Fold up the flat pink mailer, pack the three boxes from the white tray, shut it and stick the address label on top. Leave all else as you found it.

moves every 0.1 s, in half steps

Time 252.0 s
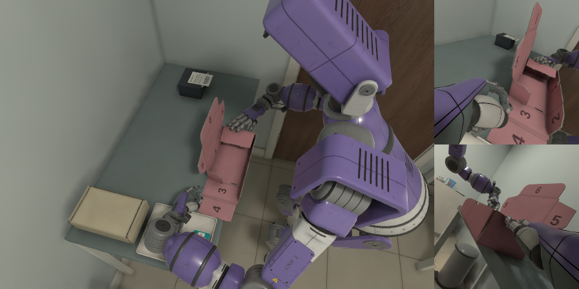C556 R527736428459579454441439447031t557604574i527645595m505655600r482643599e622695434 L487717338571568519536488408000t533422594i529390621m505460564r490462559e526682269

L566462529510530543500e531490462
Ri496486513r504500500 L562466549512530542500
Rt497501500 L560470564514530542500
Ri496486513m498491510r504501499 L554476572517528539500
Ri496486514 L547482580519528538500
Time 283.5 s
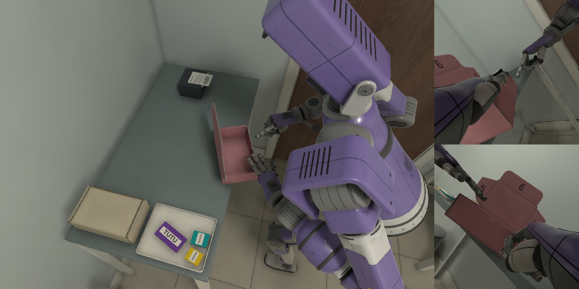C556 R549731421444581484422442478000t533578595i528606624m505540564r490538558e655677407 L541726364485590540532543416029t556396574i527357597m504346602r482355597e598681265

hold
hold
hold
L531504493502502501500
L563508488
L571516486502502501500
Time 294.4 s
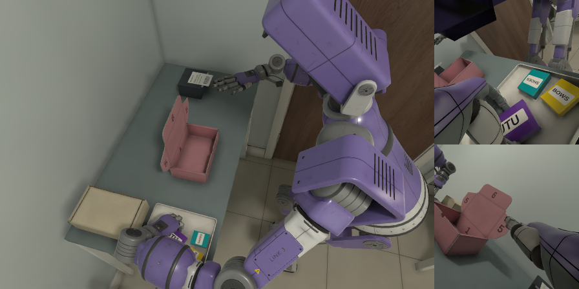C556 R513708455447582480423443471028t555604574i526641601m504653602r482645597e626682451 L461730315500600500441500419052t516486624i521420625m504419625r488421622e511673274

Li500507499r500502499
Ri500499500 Lt500485498i500510499m500505499r500503499
Ri500503496
hold
Lm500503500
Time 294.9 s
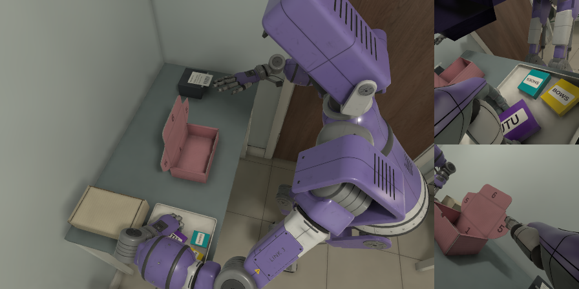C556 R513708455447582480423443471028t555604574i526640601m504653602r482645597e626682451 L461730315500600500441500419050t516485624i521421625m504420625r488421622e511673274

hold
L501494502
Ri500499500 L501472504
Ri501503496 L503450510500498500500
L509446533500494500500
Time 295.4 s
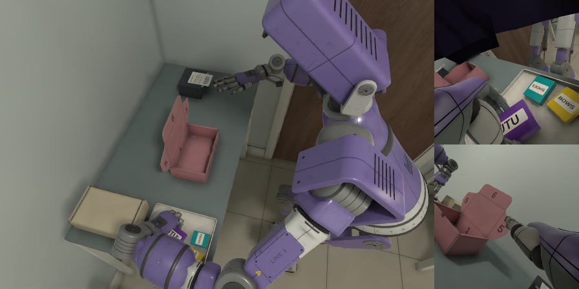C556 R513708455447582480423443471028t555604574i526639602m504653602r482645597e626682451 L461722317499600500442500419050t516485624i521421625m504420625r488421622e511671272

L515454560499488498500
L520462579499484498500
Ri500499500 L522466592500482500500
Ri500503496 L525468597500482500500
L526470599502482499500
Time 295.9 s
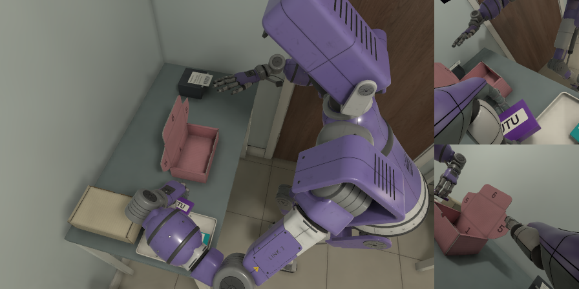C556 R513708455447582480423443471028t555604574i526639602m504653602r482645597e626682451 L467713340500600499455499411050t516485624i521421625m504420625r488421622e510674276

L524474599502482499500e486512533
L522478600502482499500
L520482600500484500500
Ri500499500 L520488600500484500500
Ri500503496 L520494602502484499500
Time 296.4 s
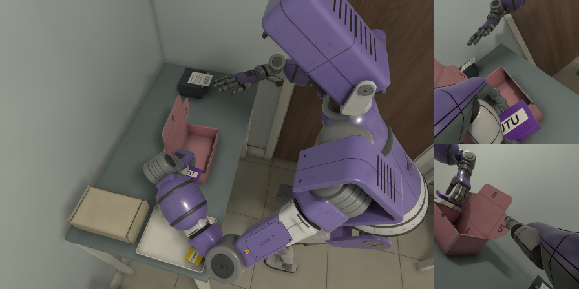C556 R513708455447582480423443471028t555604574i526639602m504653602r482645597e626682451 L473708367500600499470500405050t516485624i521421625m504420625r488421622e506677288

L519496603502484501500
L516498601501486502500
L516504595500486500500
Ri500499500 L515516583502488499500t499486498r500502500
Ri501502497 L512532565502490501500
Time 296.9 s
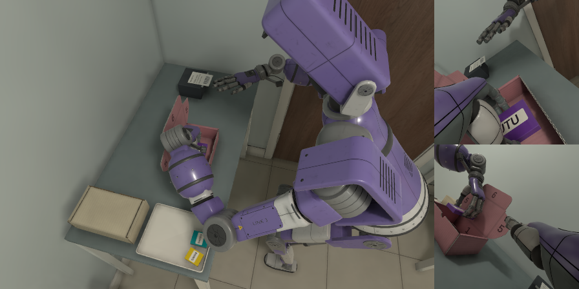C556 R513708455447582480423443471028t555604574i526639602m504653602r482645597e626682451 L477710393500600500482500402050t515485624i521421625m504420625r488421622e504681307

Ri500499500 L505552538
Ri501505494 L503566518500498500500
L502570506
L501566502
L500552500
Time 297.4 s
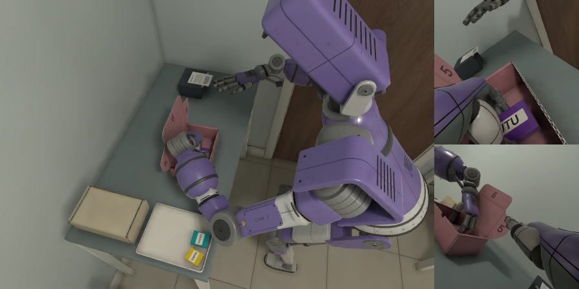C556 R513708455447582480423443471029t555604574i527641600m504653602r482645597e626682451 L478726396500600500484500401050t515485624i521421625m504420625r488420622e508686311

Ri500499500 L500532500t500490499i500506500m500502500r500502500
Lt500497500i500502500m500501500r500501500
L501504498t500501500i500499500m500499500r500499500
Ri500505494 Lt500501500i500499500m500499500r500498500
Lt500501500i500498500m500498500r500497500
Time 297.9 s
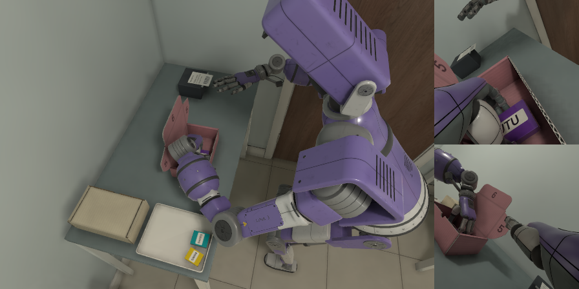C556 R513708455447582480423443471028t555604574i526639602m504653602r482645597e626683451 L478730396500600500484500401053t515487624i521419626m504419625r487419622e510687311

Lt500502500i500498500m500497500r500497500
Lt500503500i500497500m500497500r500497500
Ri500499500 Lt500502500m500499500
Li500499500r500499500
hold
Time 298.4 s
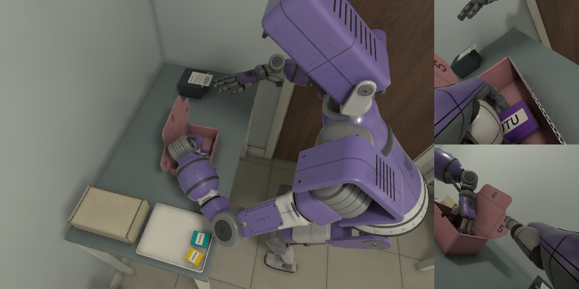C556 R513708455447582480423443471027t555604574i526638603m504653602r482645597e626683451 L478730396500600500484500401058t515490624i521416626m504417625r487416622e510687311

Ri501505494
hold
hold
L500464500
L500428500
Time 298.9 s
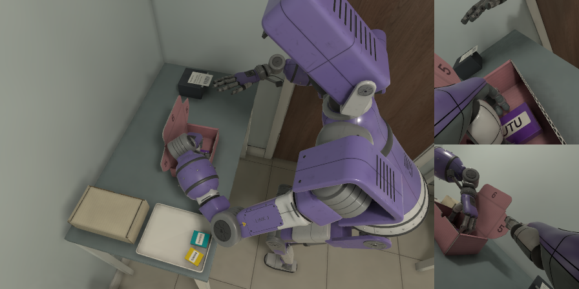C556 R513708455447582480423443471028t555604574i526641600m504653602r482645597e626683451 L478725396500600500484500401058t515490624i521416626m504417625r487416622e509686311

Ri500499500 L499418496
Ri500503496 L496424487
L494444464
L491462438500502500500r500501500
L487480416
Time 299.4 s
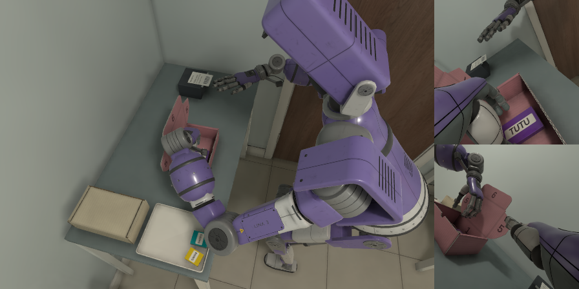C556 R513708455447582480423443471029t555604574i526641600m504653602r482645597e626683451 L476709386499600500483500401058t515490624i521416626m504417625r487416622e505682304

L485490402
Ri500499500 L490498397499502498500
Ri501503496 L495502400499504498500t500499500
Ri501503496 L501506400500504500500i500501500
L509508398
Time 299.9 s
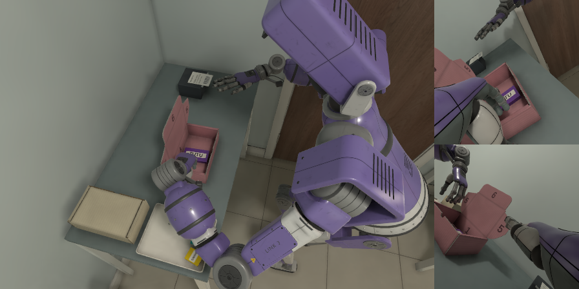C556 R513708455446582480423443471028t555604574i527640601m504653602r482645597e626683451 L475709359499600501481501402058t515489624i521417626m504417625r487416622e510679282

L517512400499502498500
L522516402498504499500
Ri500503496 L524518402498504501500
L527518403500504500500
L528518401
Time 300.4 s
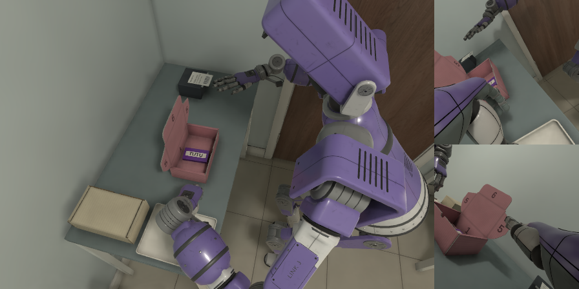C556 R513708455446582480423443471028t555604574i526641601m504653602r482645597e626683451 L481713332499600501478501403057t515489624i521417626m504417625r487416622e523672260

L527518403499502498500
Ri500499500 L526520401499502498500
Ri500503496 L524518408498504501500
L515510444
hold
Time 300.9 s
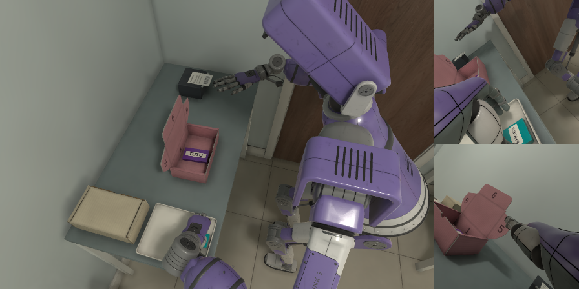C556 R513708455446582480423443471028t555604574i526640601m504653602r482645597e626683451 L487717311499600500476500403057t515489624i521417626m504417625r487417622e535658245

L499502498
L500502500
Ri500499500 L502504501
Ri501503496 L504522507
L504542513
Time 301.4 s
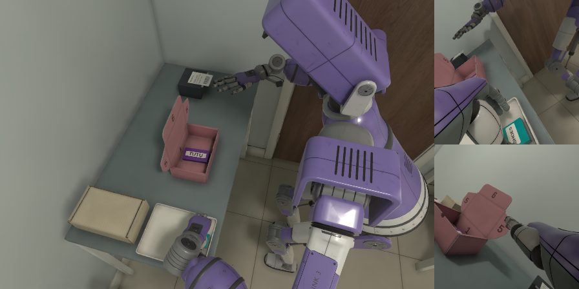C556 R513708455447582480423443471028t555604574i526639602m504653602r482645597e626683451 L487720312500600500476500403057t515489624i521417626m504417625r487417622e535659246

L502544514
L501540510
Ri500499500 L501534504
Ri500503496 L501526502
L500514500
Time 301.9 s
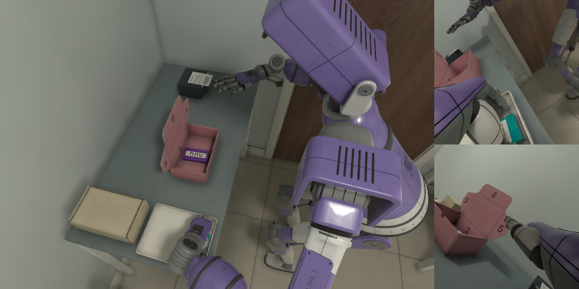C556 R513708455447582480423443471028t555604574i526639602m504653602r482645597e626682451 L488730314500600500476500403057t515489624i521417626m504417625r487417622e536666249

hold
hold
Lt500494500i500505500m500505500r500506500
Ri500499500 Lt500489500i500511500m500511500r500511500
Ri500503496 Lt500493500i500508500m500508500r500508500
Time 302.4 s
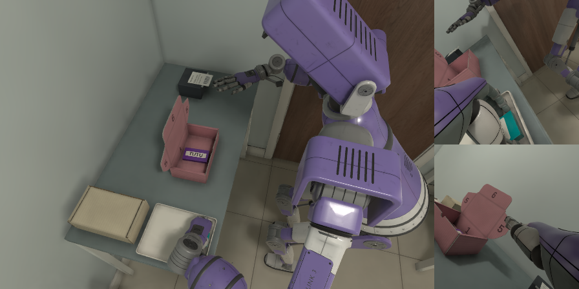C556 R513708455447582480423443471028t555604574i526639602m504653602r482645597e626683451 L488730314499600500476500403044t515483624i521424626m504424625r487424622e536667249

Lt500495500i500502500m500501500r500505500
Lt501491498i500503499m500500499r500503500
Lt501485497i500506498m500502499
Ri500499500 Lt501487497i500508498r500503499
Ri501503497 Lt500487498i500510499m500504500r500504499
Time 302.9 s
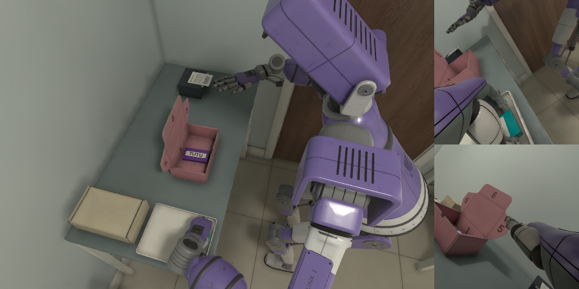C556 R513708455447582480423443471028t555604574i526640601m504653602r482645597e626683451 L488730314499600500476500403040t516480624i521424625m504424625r487426622e536667249

Ri500499500
Ri501504495 Lr500503499
Li500508499
L500486500
L499458502500498500500
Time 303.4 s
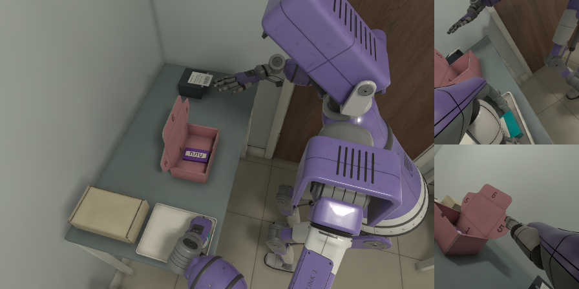C556 R513708455447582480423443471028t555604574i527640601m504653602r482645597e626683451 L488728314499600500476500403040t516481624i521425626m504426625r487427621e536666249

L499446517500490500500
Ri500503496 L498454538502480499500
L497462557502470499500
L497468569500464500500
L496472574500462500500
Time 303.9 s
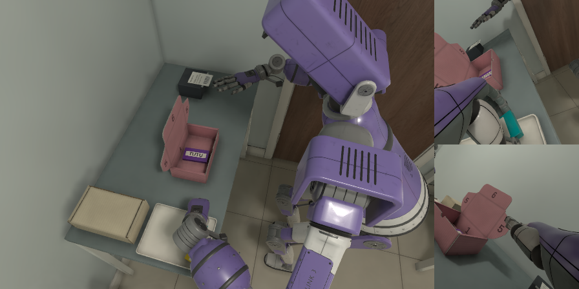C556 R513708455447582480423443471028t555604574i526640601m504653602r482645597e626683451 L487716327499600500500500400040t516481624i521425626m504426625r487427621e534665249

L496474574500462500500
L496474576502460499500
L496476576502460499500
L496478576500460500500
L497480578500460500500
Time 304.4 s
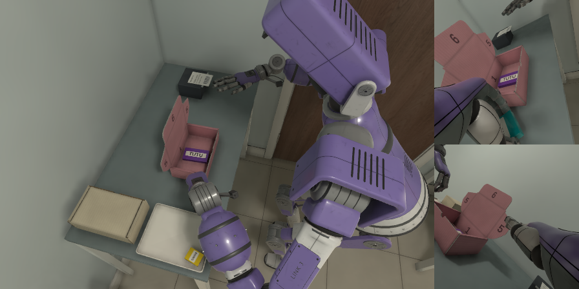C556 R513708455447582480423443471028t555604574i526640601m504653602r482645597e626682451 L486710346500600499532499405040t516481624i521425626m504426625r487427621e528676260

L496484582502460499500t499486497r501502500
L495490587500460500500
L494494591500460500500
R500500500 L495496593501460502500
L494500591501462502500
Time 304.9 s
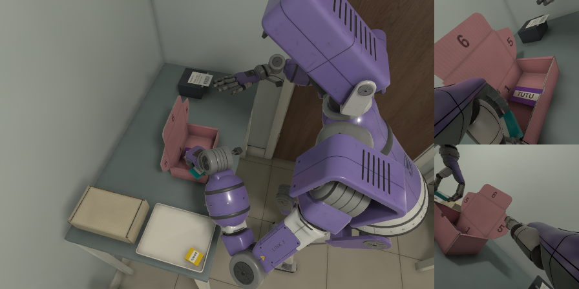C556 R513708455447582480423443471028t555604574i526640601m504653602r482645597e626682451 L484707372500600500568500426040t515480624i521425626m504425625r488426622e522691286

L495500593500462500500
L495500593500462500500
L496500595501460502500
L495500593501462502500e486490604
L494500591501462502500e483478600
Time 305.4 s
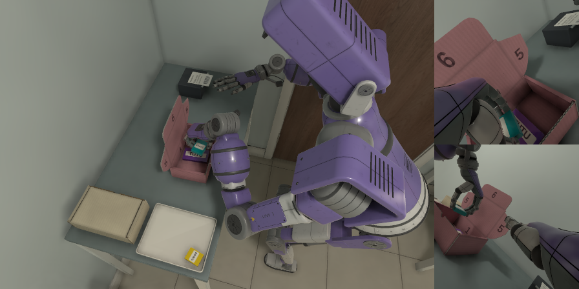C556 R513708455447582480423443471028t555604574i526640601m504653602r482645597e626682451 L483707397500600500589500455040t515480624i521425626m504425625r488426622e519694317

L494504589501462502500e497480601
L497514578500468500500e508482587
L499532563500474500500e500480558
L498554538500484500500e489484520
L497570518e493496496
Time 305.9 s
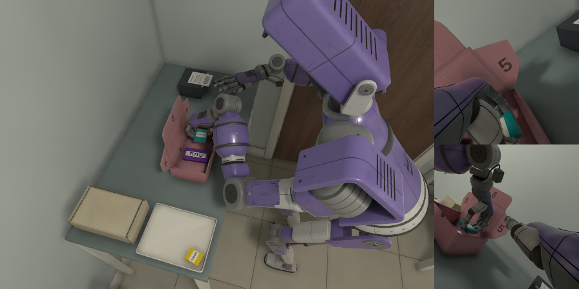C556 R513708455447582480423443471028t555604574i526641601m504653602r482645597e626682451 L482716414500600499598500478040t515480624i521425626m504425625r488426622e518689337

L497576505502498501500e504510486
L502568499
L501550498500500500500
L500528500t500493499i500504499m500502499r500501500
Ri500499500 L500512500t501500500i500501500m500501500r500501500
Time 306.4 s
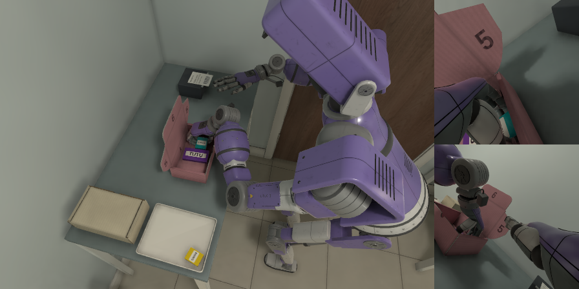C556 R513708455447582480423443471028t555604574i526641601m504653602r482645597e626682451 L482730414500600499598500478040t515481624i521425625m504425625r488426622e520691335

Ri500503496 Lt500501500i500499500m500499500r500499500
Lt500501500i500498500m500498500r500498500
Lt499501500i500497500m500497500r500497500
Lt500502500i500497500m500497500r500497500
Lt500503500m500497500r500497500
Ri500499500 Lr500497500
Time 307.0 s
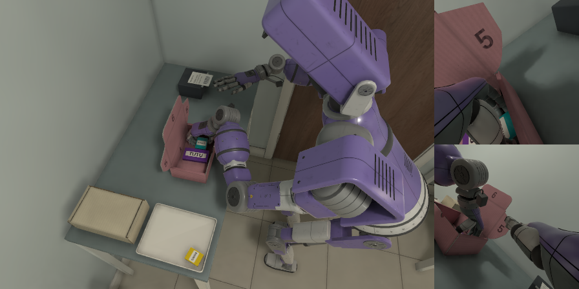C556 R513708455447582480423443471028t555604574i526641601m504653602r482645597e626682451 L482730414500600500598500478047t515484624i521421626m504422625r488423622e520691334

Ri501503496 Lm500499500
hold
hold
hold
Ri500499500 L500462500
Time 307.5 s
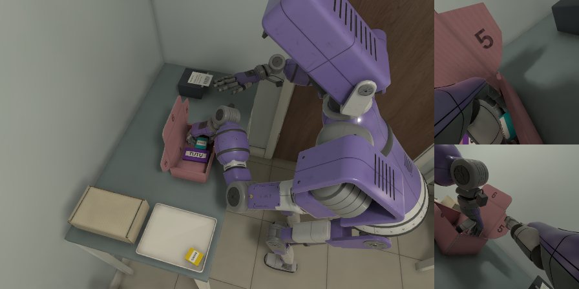C556 R513708455447582480423443471028t555604574i527641600m504653602r482645597e626682451 L482730414500600500598500478049t515485624i521421626m504421625r488421622e520691334

Ri500503496 L500426500
L499414496500502500500e476480503
L498426484500506500500e473482491
L492444458500516500500
L488468435499526498500
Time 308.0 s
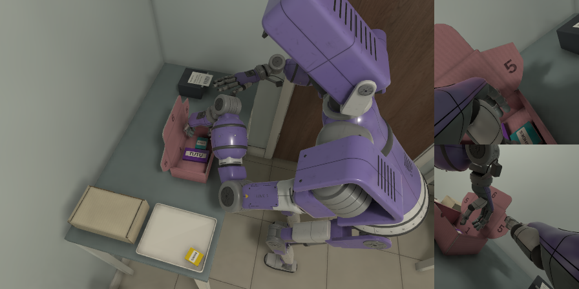C556 R513708455447582480423443471028t555604574i526641600m504653602r482645597e626682451 L482712412499600500597501475049t515485624i521421626m504421625r488421622e514688331

Ri500499500 L484486415499532498500
Ri500503496 L482494405500534500500
L481496402500536500500e488490377
L480496400500538500500t500501500r500499500e491478372
L483498403499538498500
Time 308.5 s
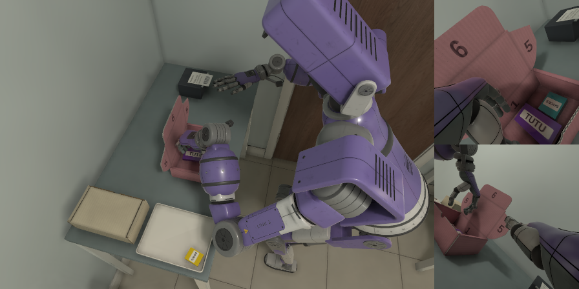C556 R513708455446582480423443471029t555604574i526641600m504653602r482645597e626682451 L477708384499600500582501443050t515486624i521421626m504421625r488421622e510686300

Ri500499500 L483498403499538498500
Ri501502497 L487498408500536500500
Ri500499500 L490502411500536500500
Ri501505494 L495506416499538498500
L498508419499538498500
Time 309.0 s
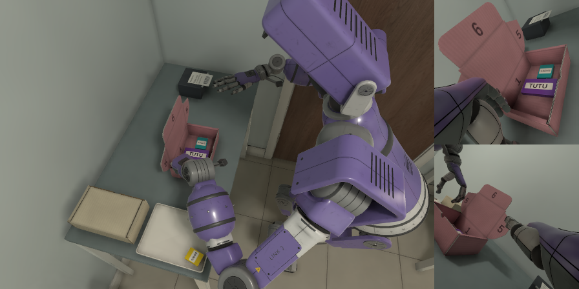C556 R513708455446582480423443471027t555604574i526638603m504653602r482645597e626683451 L474708360500600500557500418050t515486624i521421626m504421625r488420622e514675272

L503508420499538498500
L504508426500538500500
Ri500499500 L507512427500538500500
L507512429500536500500
L506512426499538498500
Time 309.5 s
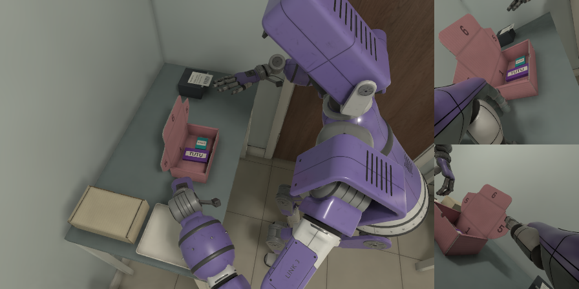C556 R513708455446582480423443471027t555604574i526639603m504653602r482645597e626682451 L475711340499600500525500403050t515486624i521421626m504421625r488420622e521661255

Ri500505494 L506512426499540498500
L507510429500538500500
L507510429500538500500
L507510427500538500500
Ri500499500 L507512429500538500500
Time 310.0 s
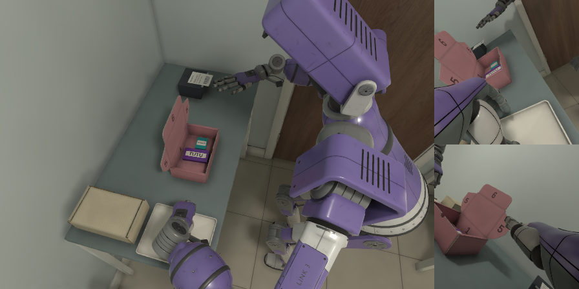C556 R513708455447582480423443471029t555604574i526641600m504653602r482645597e626682451 L476714320500600501490501401050t515486624i521421626m504421625r488420622e525653248

L507512429498538501500
L507512427498540501500
Ri501505494 L507510427499538498500
L506510434499536498500
L503508460498522501500
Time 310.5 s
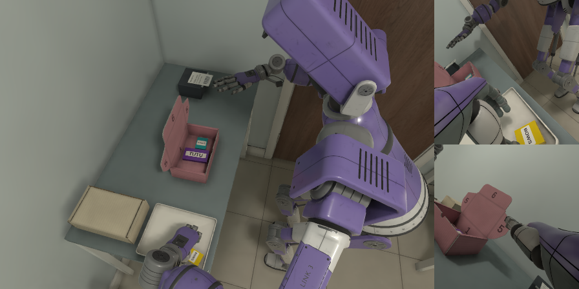C556 R513708455447582480423443471028t555604574i526639602m504653602r482645597e626682451 L478716302500600501459501409050t515486624i521421626m504421625r488420622e526651247

hold
L502500499
Ri500499500
Ri500503496 L501504502
L504524507
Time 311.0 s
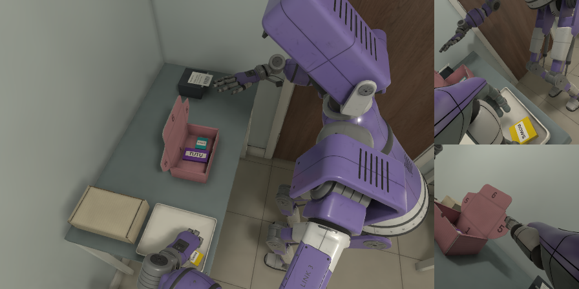C556 R513708455447582480423443471028t555604574i526639602m504653602r482645597e626682451 L479717299500600500453500412050t515486624i521421626m504421625r488420622e526651247

L506542513
L506546513
L505540509
Ri500499500 L503532503e494512508
Ri501503496 L501524502
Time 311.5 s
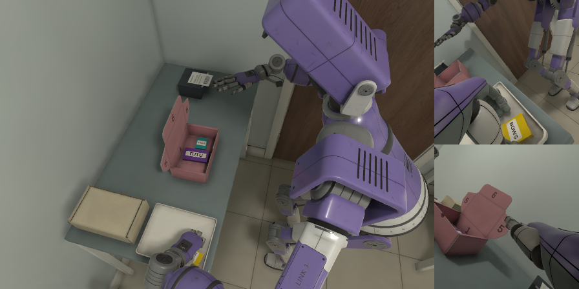C556 R513708455447582480423443471028t555604574i526640601m504653602r482645597e626682451 L480728301500600500453500412050t515486624i521421626m504421625r488420622e526657249

L500512500
hold
Ri500503496
Ri500499500 Lt500497500i500503500m500503500r500503500
Ri500503496 Lt500491500i500509500m500508500r500509500
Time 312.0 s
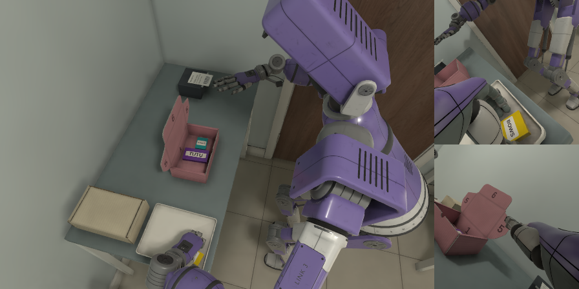C556 R513708455447582480423443471028t555604574i526639602m504653602r482645597e626682451 L480730301500600500453500412048t515485624i521422626m504422625r488421622e526657249

Lt500498500i500502500m500502500r500506500
Lt500494500i500503500m500501500r500506500
Lt500499500i500503500m500502500
Ri500499500 Lt500496500i500506500m500505500r500505500
Ri500502497 Lt500501500i500506500m500505500
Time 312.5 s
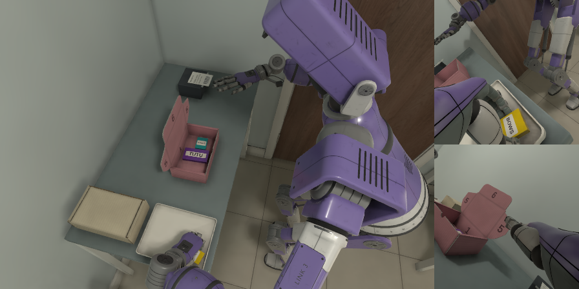C556 R513708455447582480423443471028t555604574i526639602m504653602r482645597e626682451 L480729301500600500453500412037t515481625i521428626m504427625r488430622e526657249

Ri500499500 Li500500499m500502500
Ri501505494 Lt501493499i500503499r500503500
Lt501486498i499505499
Lt501485497i499507499m500501499r500503499
Ri500503496 Lt500489498i499506499m500502499r500503499
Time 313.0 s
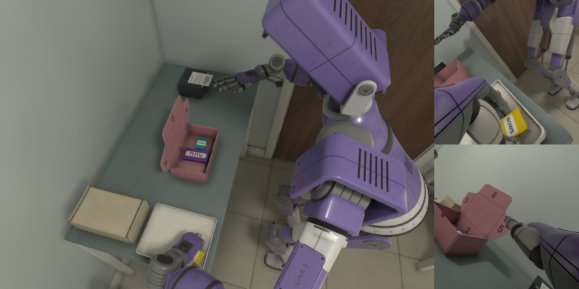C556 R513708455447582480423443471029t555604574i527641600m504653602r482645597e626682451 L480729301500600500453500412035t515479624i521429626m504428625r488432622e526657249

Ri500499500 Li500507499
Lm500503499
Ri500503496
L500496500
L499474502
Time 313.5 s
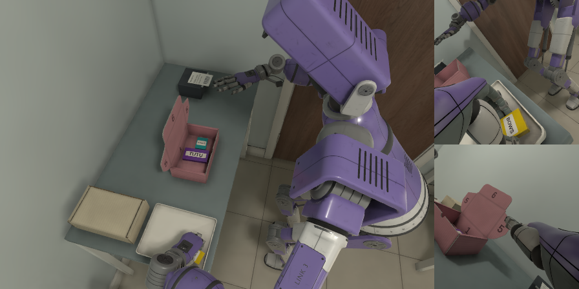C556 R513708455447582480423443471028t555604574i526640601m504653602r482645597e626682451 L480729301500600500453500412035t515479624i521429626m504428625r487434621e526657249

L498452507500496500500
L499452519500486500500
L500466531500476500500
L499478542500470500500
L497486547502464499500
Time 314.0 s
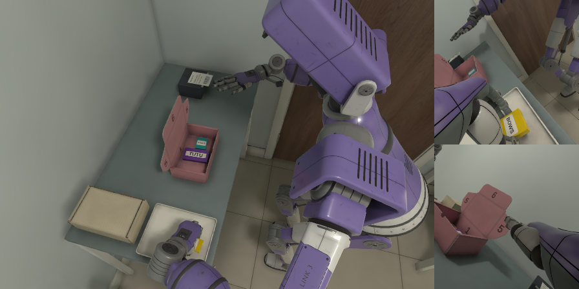C556 R513708455447582480423443471028t555604574i526641601m504653602r482645597e626682451 L480719309500600500471499404035t515479624i521429626m504428625r487434621e527652247

L496488551502462499500
L497488549500462500500
L498486551500462500500
L498486551502462499500
L496488551502460499500
